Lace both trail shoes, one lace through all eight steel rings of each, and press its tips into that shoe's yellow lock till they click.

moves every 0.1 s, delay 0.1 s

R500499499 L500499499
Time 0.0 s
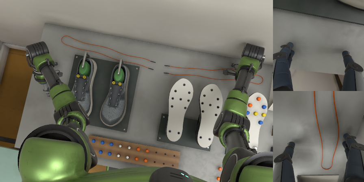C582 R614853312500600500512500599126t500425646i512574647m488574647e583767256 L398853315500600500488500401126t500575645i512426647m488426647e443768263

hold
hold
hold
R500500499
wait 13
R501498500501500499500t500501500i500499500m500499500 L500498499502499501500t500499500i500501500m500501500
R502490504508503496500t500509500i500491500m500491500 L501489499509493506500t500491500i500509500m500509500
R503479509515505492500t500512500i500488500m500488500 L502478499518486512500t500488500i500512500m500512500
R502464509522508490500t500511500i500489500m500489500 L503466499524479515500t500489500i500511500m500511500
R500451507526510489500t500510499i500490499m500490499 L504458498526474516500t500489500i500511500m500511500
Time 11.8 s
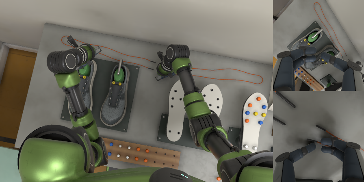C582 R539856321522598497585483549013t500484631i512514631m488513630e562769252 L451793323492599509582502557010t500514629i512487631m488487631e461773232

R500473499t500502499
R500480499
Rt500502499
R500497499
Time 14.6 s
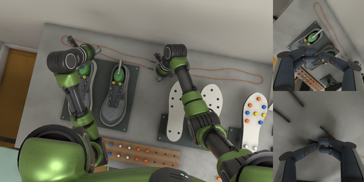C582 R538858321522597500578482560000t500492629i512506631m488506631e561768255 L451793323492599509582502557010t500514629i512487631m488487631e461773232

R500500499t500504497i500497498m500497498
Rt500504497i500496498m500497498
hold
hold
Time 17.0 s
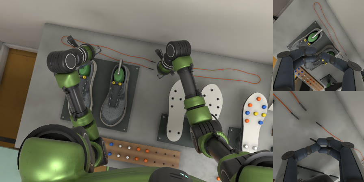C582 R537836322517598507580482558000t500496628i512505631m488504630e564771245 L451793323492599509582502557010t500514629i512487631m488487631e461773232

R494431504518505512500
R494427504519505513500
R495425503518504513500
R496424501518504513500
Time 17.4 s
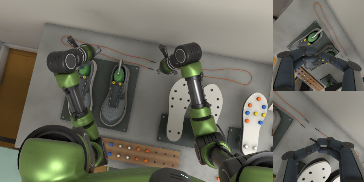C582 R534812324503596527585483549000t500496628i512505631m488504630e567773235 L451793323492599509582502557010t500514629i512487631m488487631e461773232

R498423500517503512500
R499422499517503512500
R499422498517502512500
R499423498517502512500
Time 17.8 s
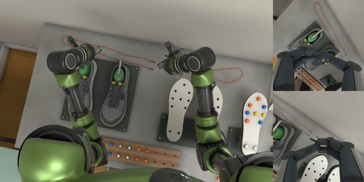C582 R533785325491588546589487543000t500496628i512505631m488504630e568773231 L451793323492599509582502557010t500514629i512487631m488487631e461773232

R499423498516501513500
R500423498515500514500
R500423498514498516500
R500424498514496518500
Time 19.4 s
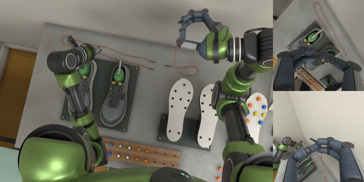C582 R531682324431528567568493573000t500496628i512505631m488504630e579750285 L451793323491599509582502557010t500514629i512487631m488487631e461773232

R498424497522500496500
R499426497520500497500
R499431497517500497500
R499439496514500498500
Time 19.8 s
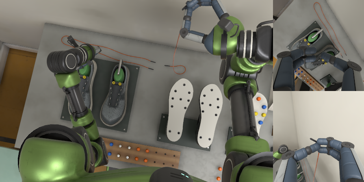C582 R530656324432514572567473569000t500496628i512505631m488504630e582729303 L451793323491599509582502557010t500514629i512487631m488487631e461773232

R499449497511500499500
R499461497508500499500
R500476498505500500500
R500488498
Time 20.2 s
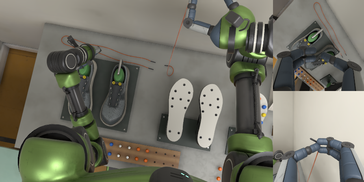C582 R530642323432508573566465566000t500496628i512505631m488504630e583715310 L451793323491599509582502557010t500514629i512487631m488487631e461773232

hold
hold
hold
hold
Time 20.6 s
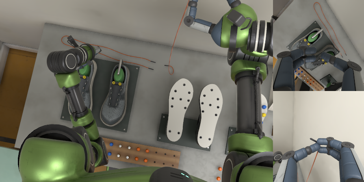C582 R530641323432507573567465566000t500496628i512505631m488504630e583715310 L451793323491599509582502557010t500514629i512487631m488487631e461773232

hold
R500500497
hold
hold
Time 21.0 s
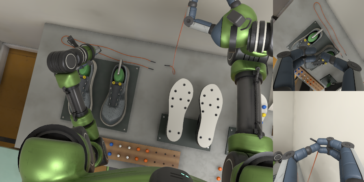C582 R530641323432507573567465566000t500496628i512505631m488504630e583715310 L451793323491599509582502557010t500514629i512487631m488487631e461773232

hold
hold
hold
hold
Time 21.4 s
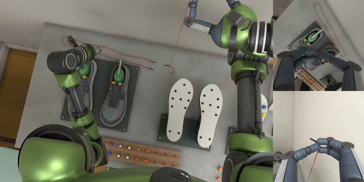C582 R530641323432507573567465566000t500496628i512505631m488504630e583715310 L451793323491599509582502557010t500514629i512487631m488487631e461773232

hold
B497501500
B489504499
B479509497
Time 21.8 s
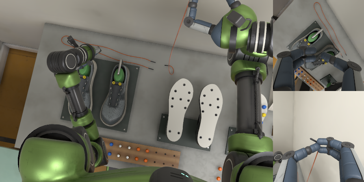C582 R530641322432507573567465566000t500496628i512505631m488504630e582715308 L451793322491599509582502557010t500514629i512487631m488487631e460773231

R497498493 B469514496
B460517496
B452520495
B446523494
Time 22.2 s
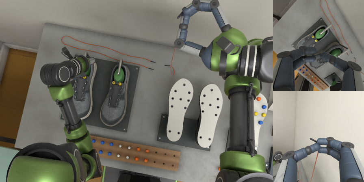C582 R522641306433507574567465565000t500496628i512505631m488504630e575714293 L443793307492599509583502556010t500514629i512487631m488487631e452773216

B441525493
B438526493
B437527493
B437527493
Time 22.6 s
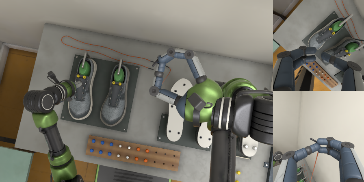C582 R510641282434507575569465563000t500496628i512505631m488504630e562715267 L431793285492599509584502554010t500514629i512487631m488487631e438773193

B439526493
B442524493
B447522494
B453520495
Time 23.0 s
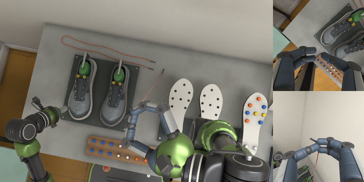C582 R497641258436507576570464562000t500496628i512505631m488504630e550715243 L418793263492599510585502553010t500514629i512487631m488487631e424773172

B462516495
B471512496
B480508498
B490505499
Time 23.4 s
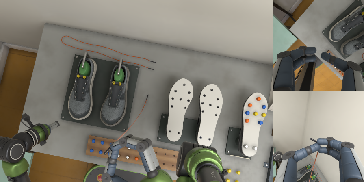C582 R490641245437507577571464561000t500496628i512505631m488504630e543715230 L412793251492599510586502552010t500514629i512487631m488487631e416773160

hold
hold
hold
hold
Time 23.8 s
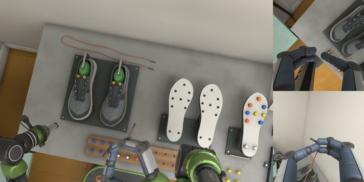C582 R491641247437507577571465561000t500496628i512505631m488504630e542715229 L412793252492599509586502552010t500514629i512487631m488487631e416773160

hold
hold
hold
hold
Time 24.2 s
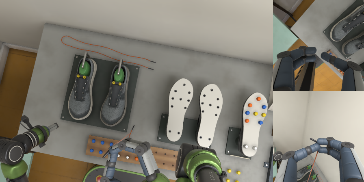C582 R491641245437507577571465561000t500496628i512505631m488504630e542715229 L412793251492599510586502552010t500514629i512487631m488487631e416773160

hold
hold
hold
hold
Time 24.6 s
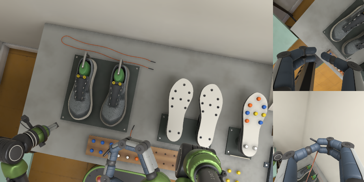C582 R491641246437507577571465561000t500496628i512505631m488504630e542715229 L412793252492599509586502552010t500514629i512487631m488487631e416773160

hold
hold
R500501498 L500501499
R500506499e500507500 L500506499e500507501
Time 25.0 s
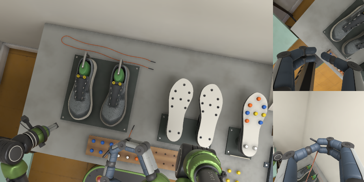C582 R491641245437507577571465561000t500496628i512505631m488504630e542715229 L412793251492599510586502552010t500514629i512487631m488487631e416773160

R500514498e500516500 L500515499e500515501
R500524498e500525499 L500524499e500523500
R500530498e499532497 L500530499e500526499
R500531499e499532498 L500530499e500526499
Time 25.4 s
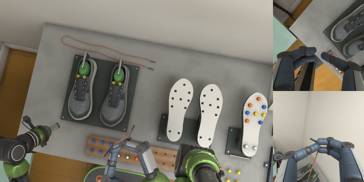C582 R491648245437507577571465561000t500496628i512505631m488504630e542722229 L412800251492599509586502552010t500514629i512487631m488487631e416779159

R500528499e500530499 L500528499e500526500
R500525498e500527500 L500525499e500526501
R500524498e500526500 L500524499e500526501
R500521498e500522502 L500521499e499526503
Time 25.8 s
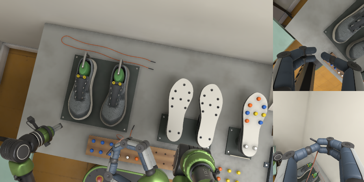C582 R491658245437507577571465561000t500496628i512505631m488504630e542732229 L412810251492599509586502552010t500514629i512487631m488487631e416788159

R500514498e500514503 L500513499e499521504
hold
hold
hold
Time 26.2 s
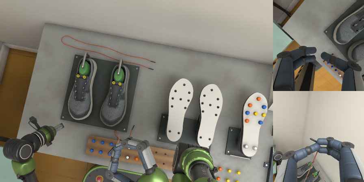C582 R491661245437507577571465561000t500496628i512505631m488504630e542735229 L412813251492599510586502552010t500514629i512487631m488487631e416794160

hold
hold
hold
hold
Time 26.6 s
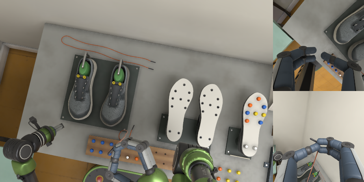C582 R491661245437507577571465561000t500496628i512505631m488504630e542735229 L412813251492599510586502552010t500514629i512487631m488487631e416794160

hold
hold
hold
hold
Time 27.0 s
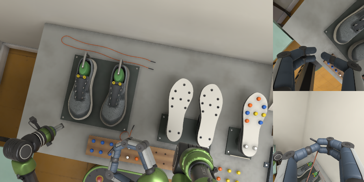C582 R491661245437507577571465561000t500496628i512505631m488504630e542735229 L412813251492599510586502552010t500514629i512487631m488487631e416794160

hold
L500500499
hold
hold
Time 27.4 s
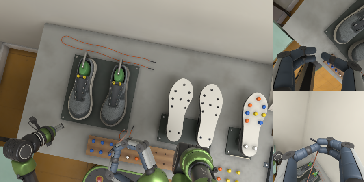C582 R491661245437507577571465561000t500496628i512505631m488504630e542735229 L412813251492599509586502552010t500514629i512487631m488487631e416794160

hold
hold
hold
hold
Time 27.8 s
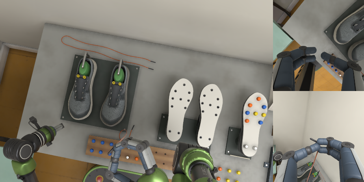C582 R491661245437507577571465561000t500496628i512505631m488504630e542735229 L412813251492599509586502552010t500514629i512487631m488487631e416794160

hold
hold
hold
hold
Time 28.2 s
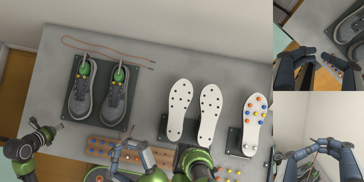C582 R491661245437507577571465561000t500496628i512505631m488504630e542735229 L412813251492599509586502552010t500514629i512487631m488487631e416794160

hold
hold
hold
hold
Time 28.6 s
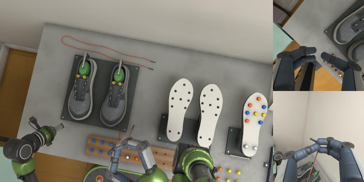C582 R491661245437507577571465561000t500496628i512505631m488504630e542735229 L412813251492599509586502552010t500514629i512487631m488487631e416794160

hold
hold
hold
hold
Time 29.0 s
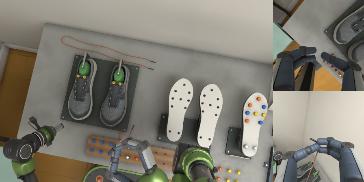C582 R491661245437507577571465561000t500496628i512505631m488504630e542735229 L412813251492599509586502552010t500514629i512487631m488487631e416794160

hold
hold
hold
hold
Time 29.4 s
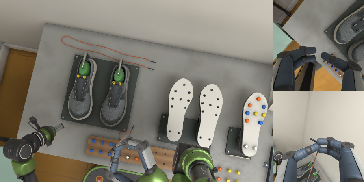C582 R491661245437507577571465561000t500496628i512505631m488504630e542735229 L412813251492599509586502552010t500514629i512487631m488487631e416794160

hold
hold
hold
hold
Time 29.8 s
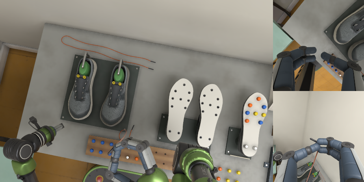C582 R491661245437507577571465561000t500496628i512505631m488504630e542735229 L412813251492599509586502552010t500514629i512487631m488487631e416794160

hold
hold
hold
R501496501
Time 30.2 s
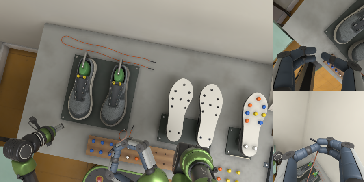C582 R491661245437507577571465561000t500496628i512505631m488504630e542735229 L412813251492599509586502552010t500514629i512487631m488487631e416794160

R503492505
R505485511
R508480517
R511474523
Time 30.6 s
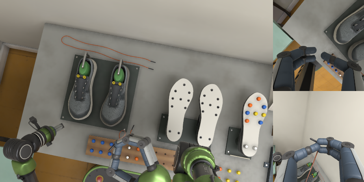C582 R492657249437507577571465561000t500496628i512505631m488504630e543732230 L412813251492599510586502552010t500514629i512487631m488487631e416794160

R514469528
R517466534
R519465538
R521465541
